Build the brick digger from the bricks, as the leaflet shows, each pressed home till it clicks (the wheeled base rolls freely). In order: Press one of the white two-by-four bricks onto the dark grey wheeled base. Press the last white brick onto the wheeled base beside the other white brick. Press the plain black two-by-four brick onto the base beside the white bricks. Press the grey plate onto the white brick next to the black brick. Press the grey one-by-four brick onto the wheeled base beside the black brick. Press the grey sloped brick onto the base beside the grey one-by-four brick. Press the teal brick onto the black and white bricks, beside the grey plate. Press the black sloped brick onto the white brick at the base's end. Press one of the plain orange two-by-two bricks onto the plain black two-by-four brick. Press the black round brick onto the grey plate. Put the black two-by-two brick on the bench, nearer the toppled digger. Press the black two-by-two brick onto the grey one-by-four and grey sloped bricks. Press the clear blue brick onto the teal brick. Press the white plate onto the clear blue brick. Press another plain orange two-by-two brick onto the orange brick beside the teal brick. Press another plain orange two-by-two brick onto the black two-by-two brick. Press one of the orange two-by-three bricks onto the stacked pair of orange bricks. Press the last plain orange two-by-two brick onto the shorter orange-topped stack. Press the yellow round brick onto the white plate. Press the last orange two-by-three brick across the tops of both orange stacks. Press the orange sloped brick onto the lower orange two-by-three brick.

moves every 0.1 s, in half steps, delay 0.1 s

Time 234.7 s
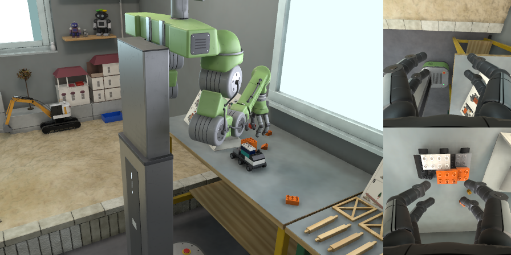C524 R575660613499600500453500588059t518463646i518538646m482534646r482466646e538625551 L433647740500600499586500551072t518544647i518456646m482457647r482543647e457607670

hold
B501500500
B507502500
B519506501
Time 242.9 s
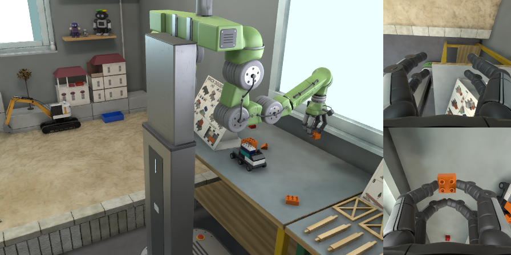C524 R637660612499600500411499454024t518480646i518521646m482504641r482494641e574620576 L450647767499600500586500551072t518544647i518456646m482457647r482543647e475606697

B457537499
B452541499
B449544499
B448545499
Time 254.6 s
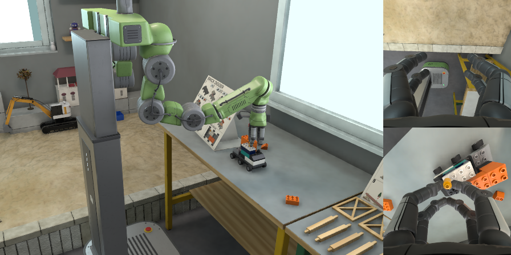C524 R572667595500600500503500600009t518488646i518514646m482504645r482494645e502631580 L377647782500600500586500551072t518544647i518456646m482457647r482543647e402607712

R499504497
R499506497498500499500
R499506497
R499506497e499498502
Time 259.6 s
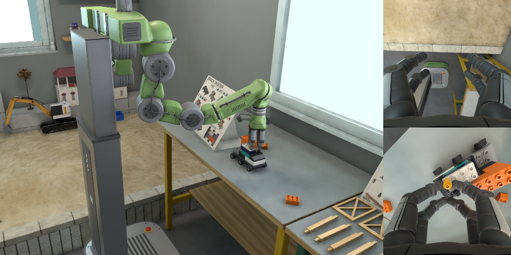C524 R572670595500600499504501600013t518486646i518516646m482507646r482492646e501630580 L377647782500600500586500551072t518544647i518456646m482457647r482543647e402607712

R499478497t500490500i500509500m500513500r500488500
R500462496t500485501i500515501m500520501r500482501
R503460486500502500500t500482501i500519501m500523501r500478501
R509468473500504500500m500518501r500482501
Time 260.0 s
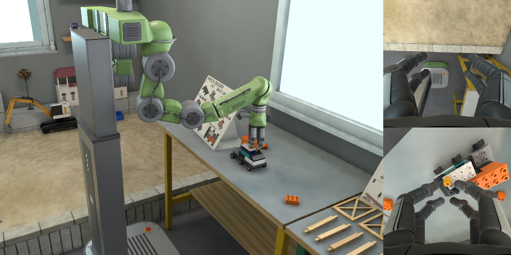C524 R572666595500600499503501600030t518477646i518523646m482516646r482483646e501628580 L377647782500600500586500551072t518544647i518456646m482457647r482543647e402607712

R522486448500506500500i500507500m500511500
R533506423500508500500i500501500
R539524403502508501500
R543532396500508500500
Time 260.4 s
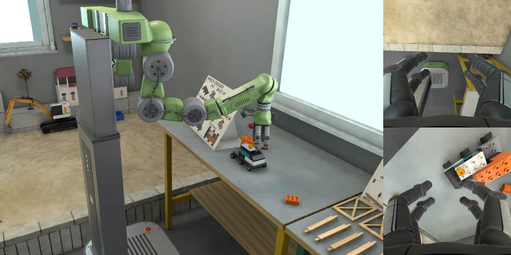C524 R576663585500600499508501600054t518465647i518536646m482534647r482466647e504625577 L377647782500600500586500551072t518544647i518456646m482457647r482543647e402607712

R543538396501508498500
R543540396499508497500
R542540398499506497500
R542542398499506497500
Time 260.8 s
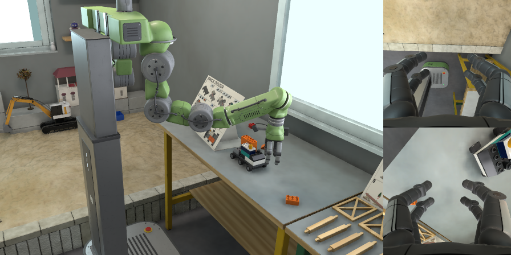C524 R586670564499600500513500599054t518465647i518535646m482535646r482465647e512628570 L377647781500600500586500551072t518544647i518456646m482457647r482543647e402607712

R542546398499508497500
R541546400499508497500
R539544408499508497500
R533542420499508497500
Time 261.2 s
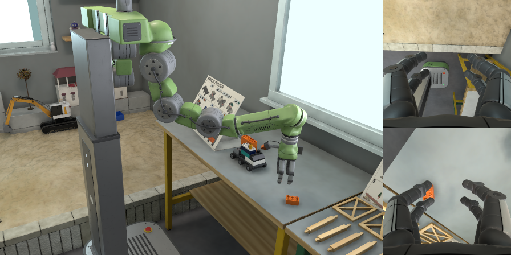C524 R594679544499600500518500598054t518465647i518535646m482535646r482465647e521629561 L377647781500600500586500551072t518544647i518456646m482457647r482543647e402607712

R523536442499506497500
R514528464499504497500
R507516483
hold
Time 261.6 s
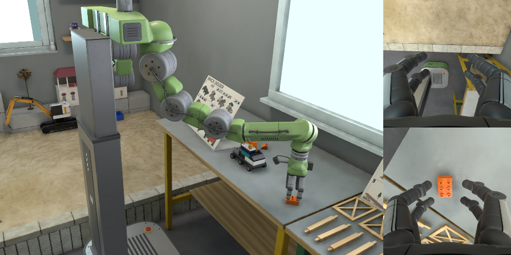C524 R600687531499600501522500597054t518465647i518535646m482535646r482465647e527627554 L377647781500600500586500551072t518544647i518456646m482457647r482543647e402607712

hold
hold
hold
hold
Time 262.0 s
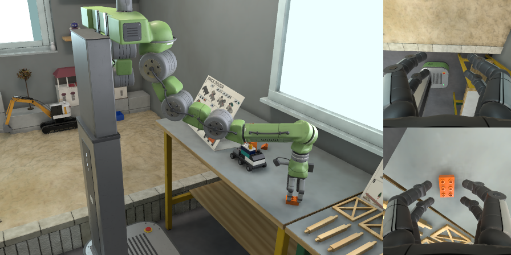C524 R600688530500600500523500597054t518465647i518535646m482535646r482465647e527628554 L377647781500600500586500551072t518544647i518456646m482457647r482543647e402607712

R500502500
R499502502
R497500501
hold
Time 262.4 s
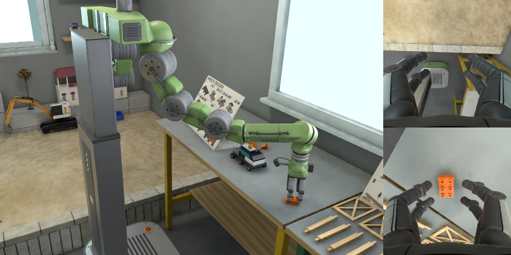C524 R600688531500600500523500597054t518465647i518535646m482535646r482465647e527628554 L377647781500600500586500551072t518544647i518456646m482457647r482543647e402607712

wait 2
R496510498t500505500i500495500m500495500r500506500
R496520495t500511500i500489500m500489500r500511500
R496524495t500512500i500488500m500488500r500512500
R499520497t500512500i500488500m500488500r500512500
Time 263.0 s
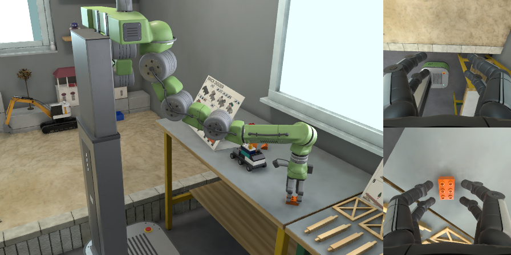C524 R600690530500600500523500597045t518470647i518531646m482531647r482470647e527629554 L377647781500600500586500551072t518544647i518456646m482457647r482543647e402607712

R498514499t500503499i500496499m500495499r500505499
R500506500t500512496i500483495m500483494r500518494
R498504499t500521491i500470487m500470486r500530486
Rt500526488i500464481m500464481r500537480
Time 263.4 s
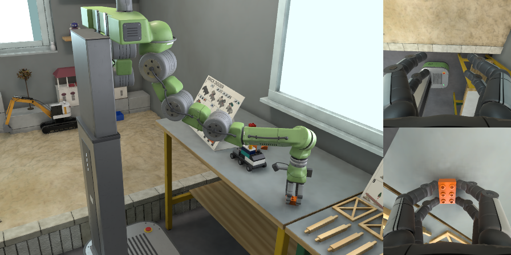C524 R600693530500600500523500597028t518479646i518522646m482522646r482478646e526630554 L377647781500600500586500551072t518544647i518456646m482457647r482543647e402607712

Ri500465482
Rr500536481
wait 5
R498498499500498500500
R498486504500488500500
R495470513500474500500
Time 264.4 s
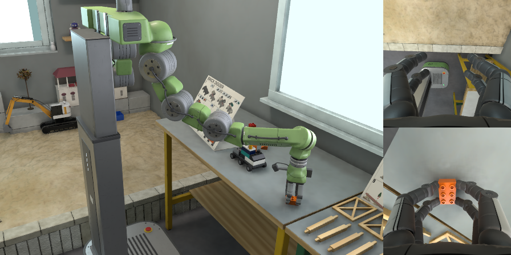C524 R599693530500600500521500598025t518480645i518521645m482521645r482480646e526630554 L377647781500600500586500551072t518544647i518456646m482457647r482543647e402607712

R486454536498448499500
R474446563500428500500
R466444588500420500500
R461444601500420500500
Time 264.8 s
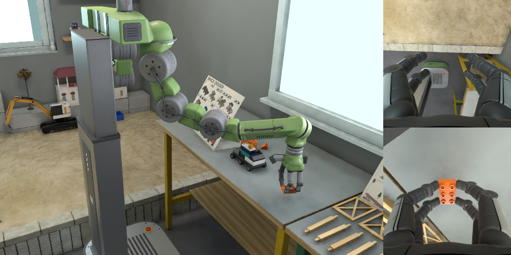C524 R596684540501600500482500598025t518480645i518521645m482521645r482480646e523630558 L377647781500600500586500551072t518544647i518456646m482457647r482543647e402607712

R458448607501424503500
R460450608501430503500
R460452608501432503500
R459454609501434503500
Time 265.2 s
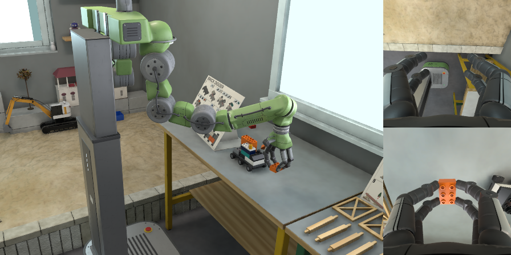C524 R588673562501600499435501576025t518480645i518521645m482521645r482480646e514629568 L377647782500600500586500551072t518544647i518456646m482457647r482543647e402607712

R458456611501434503500
R458460611501434503500
R458462611501434503500
R458464611502432501500
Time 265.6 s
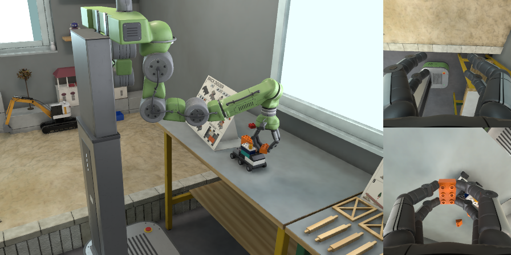C524 R579664585501600499407501538025t518480645i518521645m482521645r482480646e506624576 L377647782500600500586500551072t518544647i518456646m482457647r482543647e402607712

R457468613502426501500
R456476610501422503500
R462492600501418503500e491496531 Le500498500
R469508581502422501500
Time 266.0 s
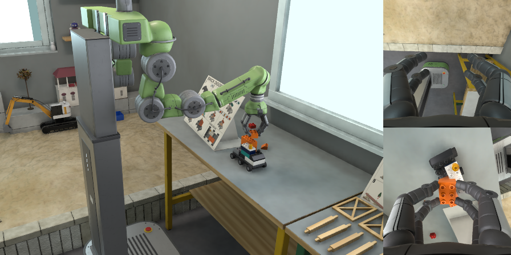C524 R571658609500600499401500485025t518480645i518521645m482521645r482480646e501619583 L377647782500600500586500551072t518544647i518456646m482457647r482543647e402607712

R481524549502446501500
R490532520502474501500
R496526503
hold
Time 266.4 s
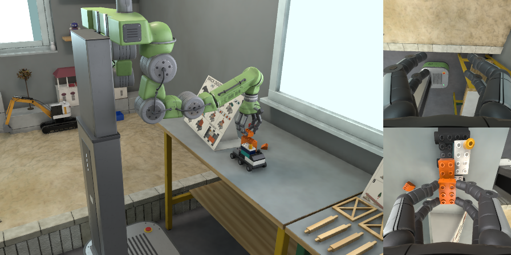C524 R567664618500600499412500453025t518480645i518521645m482521645r482480646e500621587 L377647782500600500586500551072t518544647i518456646m482457647r482543647e402607712

hold
hold
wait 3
R500498496
hold
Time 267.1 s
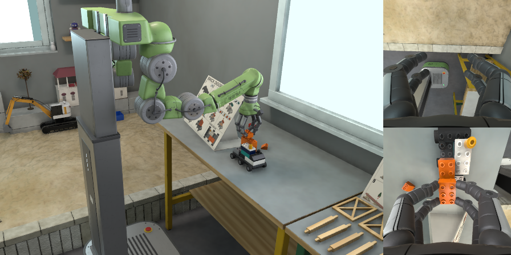C524 R567664618500600500411500454025t518480645i518521645m482521645r482480646e500622587 L377647782500600500586500551072t518544647i518456646m482457647r482543647e402607712

hold
hold
R499500497500498500500
R499502497
R499504497500498500500
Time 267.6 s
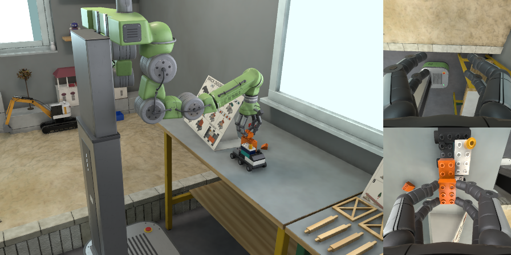C524 R567664618500600500412500453025t518480645i518521645m482521645r482480646e500622587 L377647782500600500586500551072t518544647i518456646m482457647r482543647e402607712

R499504497
R499504497
R499506497
R497514496
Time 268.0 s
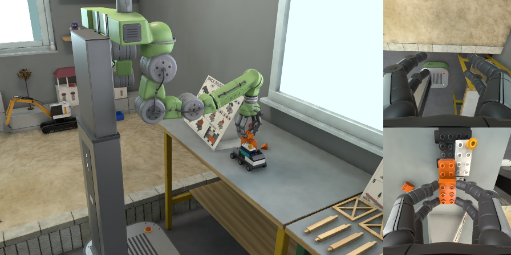C524 R567665618500600500412500452025t518480645i518521645m482521645r482480646e500623587 L377647782500600500586500551072t518544647i518456646m482457647r482543647e402607712

R497520494
R495526493
R495532493
R495528493
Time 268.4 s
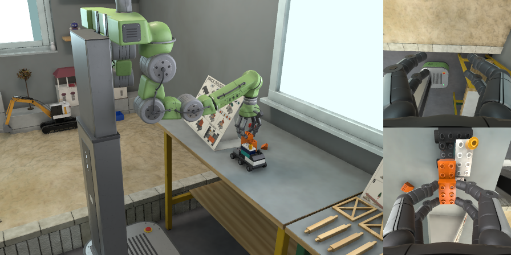C524 R567666618501600500412501452025t518480645i518521645m482520645r482480645e499624587 L377647782500600500586500551072t518544647i518456646m482457647r482543647e402607712

hold
hold
hold
hold
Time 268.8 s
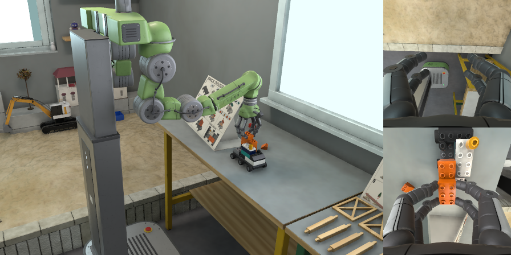C524 R567667617502600500412502452025t518480645i518521645m482520645r482479645e499625586 L377647782500600500586500551072t518544647i518456646m482457647r482543647e402607712

hold
hold
R497514496t500513495i500481493m500481493r500520493
R499502497t500499500i500499500m500499500r500501500
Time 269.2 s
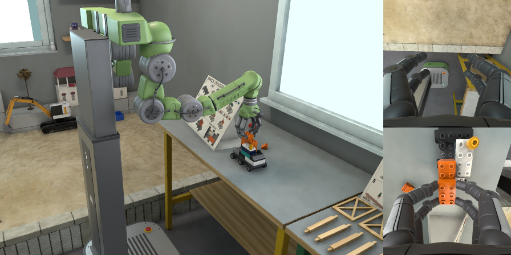C524 R567666617502600500412502452025t518480645i518521645m482520645r482479645e499625586 L377647781500600500586500551072t518544647i518456646m482457647r482543647e402607712

R499500497i500501500m500501500r500499500
R499500497t500499500i500501500m500501500r500499500
Rt500499500i500501500m500501500r500499500
R496494498t500498500i500502500m500501500r500498500
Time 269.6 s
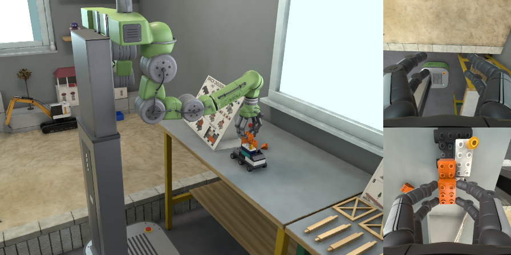C524 R567666617500600500412500453029t518477646i518523645m482523645r482477646e500624587 L377647782500600500586500551072t518544647i518456646m482457647r482543647e402607712

R499478497t500490500i500509500m500509500r500490500
R504458497500496500500t500486500i500511501m500512501r500486500
R522434498500484500500t500490501m500510501r500489500
R538428504500472500500t500496501r500495501
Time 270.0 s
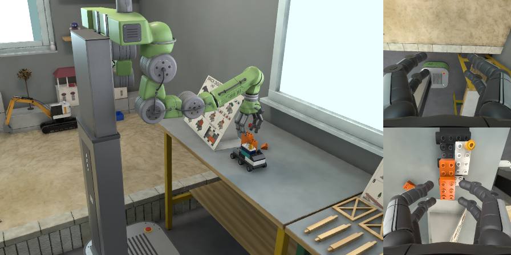C524 R568660617500600500413500450049t518466646i518531646m482531646r482467646e500621587 L377647782500600500586500551072t518544647i518456646m482457647r482543647e402607712

R562470523500460500500
R574526543500452500500r500501500
R572566557501452498500
R560582563501458498500
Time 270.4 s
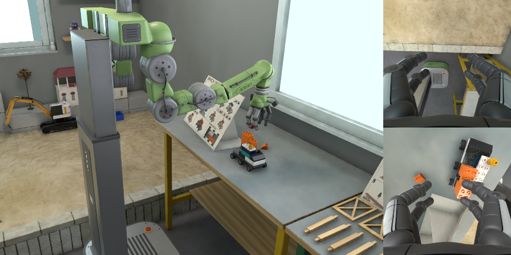C524 R581658624499600499431499427053t518465647i518534646m482534646r482465647e512613592 L377647781500600500586500551072t518544647i518456646m482457647r482543647e402607712

R546590564504462497500
R537592564504464497500
R524588562503464495500
R514580559503466495500
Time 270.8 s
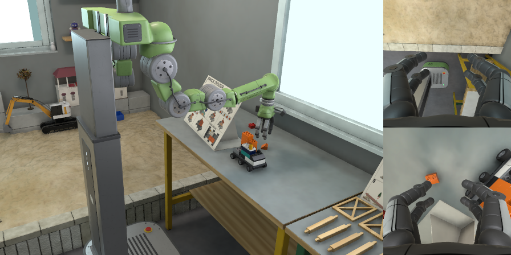C524 R591676637498600499454498411053t518465647i518534646m482534646r482465646e523617601 L377647782500600500586500551072t518544647i518456646m482457647r482543647e402607712

R504562545504474497500
R496544529504482497500
R494524512
hold
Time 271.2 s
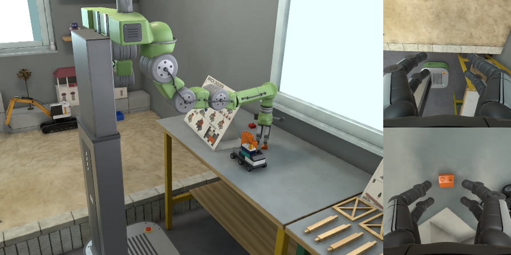C524 R592688646499600499470499405053t518465647i518534646m482534646r482465646e526619606 L377647782500600500586500551072t518544647i518456646m482457647r482543647e402607712

hold
hold
R498510499500498500500t500503500i500497500m500498500r500502500
R497522496t500509500i500492500m500492500r500508500
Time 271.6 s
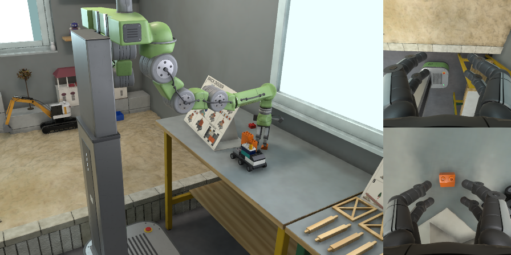C524 R591688646500600500470500405053t518465647i518534646m482534646r482465646e525620606 L377647781500600500586500551072t518544647i518456646m482457647r482543647e402607712

R496526495t500512500i500488500m500488500r500512500
R497522496t500513500i500488500m500488500r500512500
R497514496t500513500i500488500m500488500r500512500
R499506497t500512500i500488500m500489500r500512500
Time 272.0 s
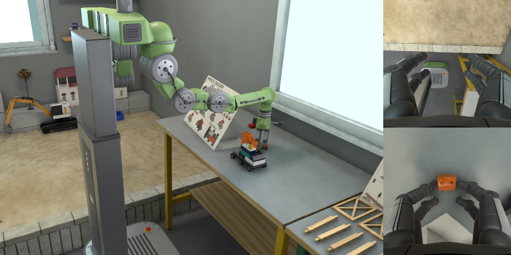C524 R591693646500600500471500404029t518478647i518523647m482523646r482477646e525622606 L377647782500600500586500551072t518544647i518456646m482457647r482543647e402607712

R499504497t500505498i500493498m500495498r500505498
Rt500515492i500478490m500484492r500516492
Rt500524487i500464481m500473485r500527485
Rt500527486i500461479m500472484r500528484
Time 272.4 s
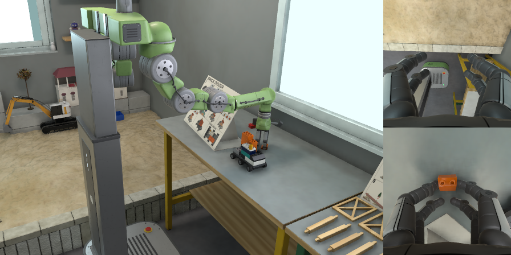C524 R591694646500600500471500404026t518480647i518522646m482509642r482491642e525622606 L377647782500600500586500551072t518544647i518456646m482457647r482543647e402607712

Rt500528487i500461480m500480489r500520489
hold
Ri500461479
R497498496500502500500
R501490494500512500500
R504478493502526501500
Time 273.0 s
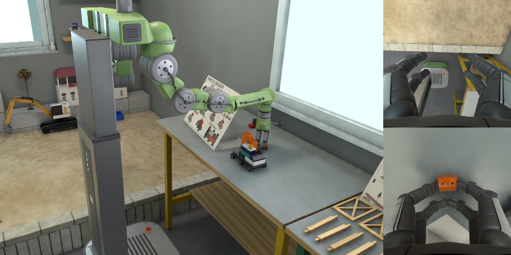C524 R591694646500600499469500405025t518481646i518522646m482505640r482495641e525622606 L377647782500600500586500551072t518544647i518456646m482457647r482543647e402607712

R507468486502550501500
R507466479500574500500
R506466471500588500500
R504464466500594500500
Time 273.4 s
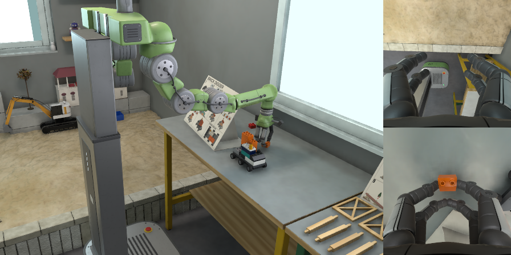C524 R592688643500600500434500425025t518481646i518522646m482505640r482495641e525622605 L377647782500600500586500551072t518544647i518456646m482457647r482543647e402607712

R501462460500596500500
R497460458500598500500
R494460456499598502500
R492460455501596503500
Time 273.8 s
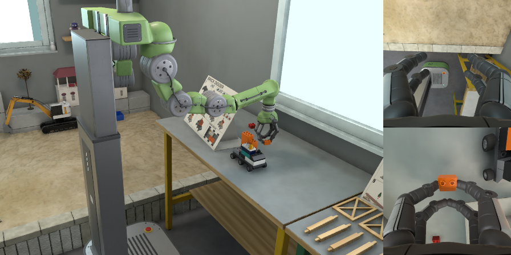C524 R592680635501600500401501485025t518481646i518522646m482505640r482495641e523624601 L377647782500600500586500551072t518544647i518456646m482457647r482543647e402607712

R491460452501596503500
R487462451499596502500
R485462451499596502500
R480462451499596502500
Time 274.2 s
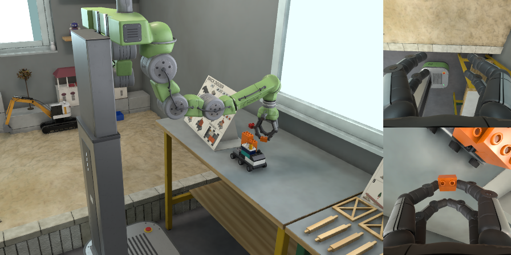C524 R590672626501600500415500552025t518481646i518522646m482505640r482495641e521626596 L377647782500600500586500551072t518544647i518456646m482457647r482543647e402607712

R480464451499596502500
R479464453499596502500e483486480 Le502502501
R477468457501596503500
R476470456501598503500
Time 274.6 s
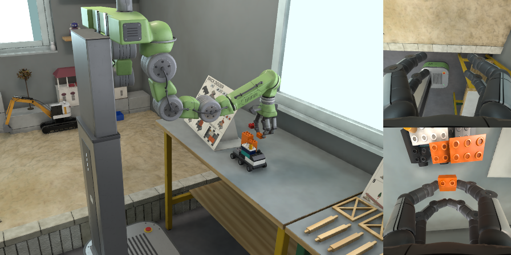C524 R586664617501600500468500595025t518481646i518522646m482505640r482495641e517626591 L377647782500600500586500551072t518544647i518456646m482457647r482543647e402607712

R472476458499596502500
R473474461499596502500
R472480467499596502500
R473486470501596503500
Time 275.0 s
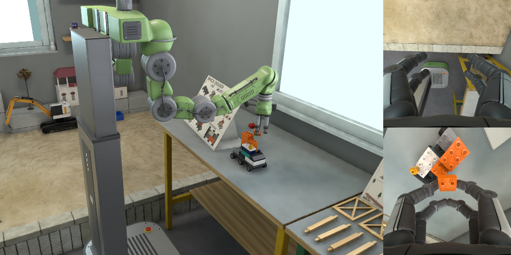C524 R581659609501600500537499593025t518481646i518522646m482505640r482495641e513625587 L377647782500600500586500551072t518544647i518456646m482457647r482543647e402607712

R474496477501590503500
R475504483499582502500
R480514490499558502500
R487518495500532500500
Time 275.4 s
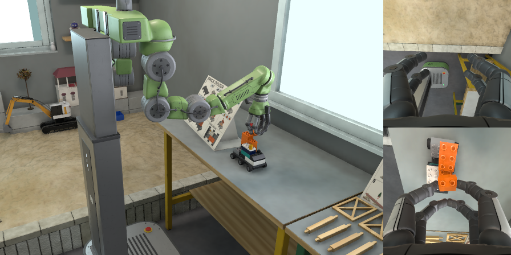C524 R575658605500600500584500554025t518481646i518522646m482505640r482495641e507624584 L377647781500600500586500551072t518544647i518456646m482457647r482543647e402607712

R492514498
hold
R499500497
hold
hold
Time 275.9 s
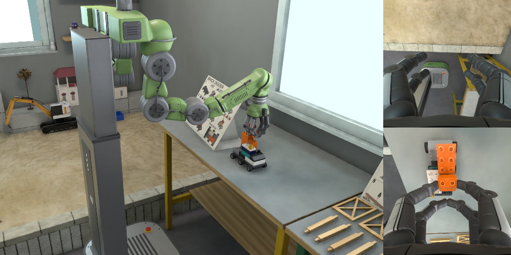C524 R574661605500600500588500547025t518481646i518522646m482505640r482495641e505626584 L377647782500600500586500551072t518544647i518456646m482457647r482543647e402607712

R499502497502502501500
R498504495
R498512495e496504498
R499516497e495506497
R498518499e494506499
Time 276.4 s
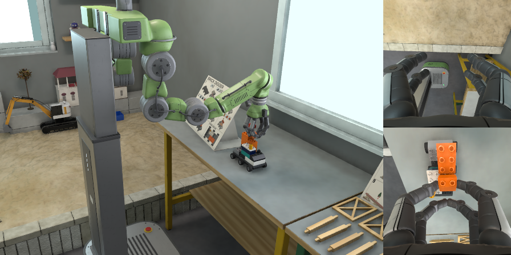C524 R574662604500600500589500546025t518481646i518522646m482505640r482495641e505627584 L377647782500600500586500551072t518544647i518456646m482457647r482543647e402607712

R498514499e496506498
R498510499e496504498
R499506497e500502500
R499504497e500500500
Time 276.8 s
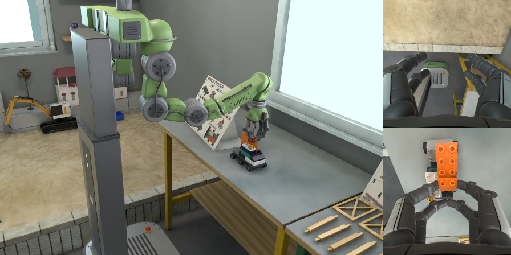C524 R574665605500600501589500546025t518481646i518522646m482505640r482495641e504628583 L377647782500600500586500551072t518544647i518456646m482457647r482543647e402607712

R499506497e498500499
R497510496e496502498
R498516495e495506497
R497522494e495510497
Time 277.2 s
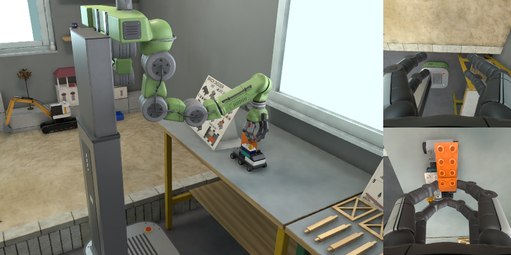C524 R574666605500600501589500546025t518481646i518522646m482505640r482495641e504628583 L377647782500600500586500551072t518544647i518456646m482457647r482543647e402607712

R497524494e493510496
R497520494
R497520494499500502500
hold
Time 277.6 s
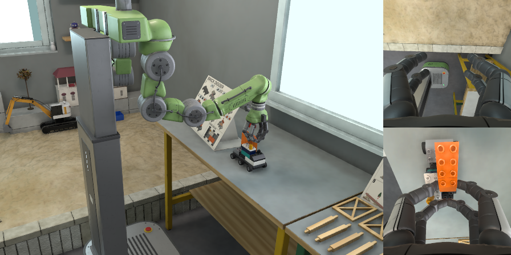C524 R574667605501600501589499546024t518481646i518522646m482505640r482495641e503628583 L377647782500600500586500551072t518544647i518456646m482457647r482543647e402607712

hold
hold
hold
R497510496t500514495i500478493m500490495r500510495
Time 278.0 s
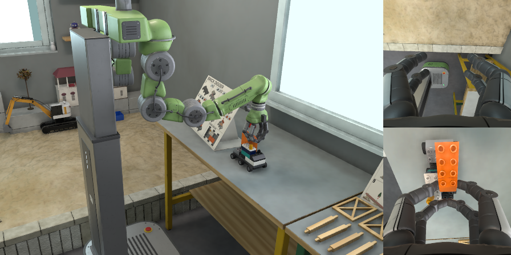C524 R574667605501600502589498546024t518482646i518522646m482505640r482495641e503628583 L377647781500600500586500551072t518544647i518456646m482457647r482543647e402607712

R499500497t500499500i500499500m500499500r500501500
R501500498i500501500m500501500r500499500
Rt500499500i500501500m500501500r500499500
R497500496t500499500i500502500m500502500r500499500e496492500 Le499502502
